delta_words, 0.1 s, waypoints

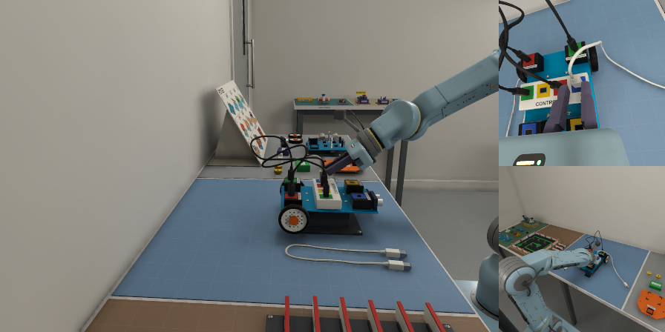R 188 261 858, -81 58 7, 9 0 100, 19. Base. Camera 376, 0 29 96, 100 1 0

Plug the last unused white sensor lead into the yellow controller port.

R right 18 up 43 near 1 ccw 1
